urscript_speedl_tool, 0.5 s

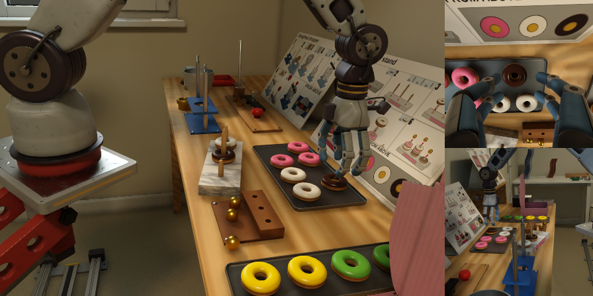R 263 332 672, 0 100 0, 21 0 -98, 56, tips 18 -36 146, 18 36 146, -18 36 146, -18 -36 146. Base. Camera 402, 1 41 91, 100 -2 0

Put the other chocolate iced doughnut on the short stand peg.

speedl(in_tool([0.003, -0.016, 0.014, 0.00, 0.00, -0.01]), a=5)
rq_move(141)
set_thumb([0.000, 0.000, 0.000])
set_index([0.000, 0.000, 0.000])
set_middle([0.000, 0.000, 0.000])
set_ring([0.000, 0.000, 0.000])
set_base([0.000, 0.000, 0.000])
